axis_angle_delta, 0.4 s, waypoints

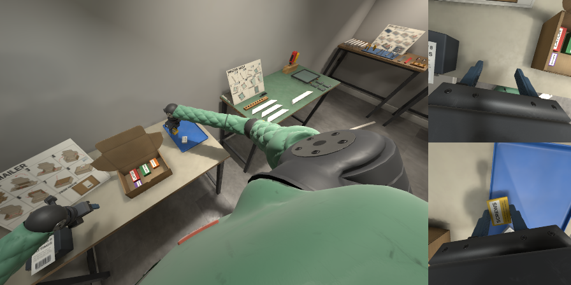R 874 -244 74, 24 9 -97, 35 -94 0, 41. L 583 318 145, 37 0 -93, -1 -100 0, 70. Base. Camera 126 -42 844, 49 -38 -79, -60 -80 1

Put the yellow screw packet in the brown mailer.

right position: -10.6 1.1 4.2; rotation: 0.21 -0.21 -0.96 0.6; gripper: 3.2
left position: -0.2 -0.1 0.1; rotation: 0.48 -0.88 -0.06 0.1
base: 0.0 0.0 0.1
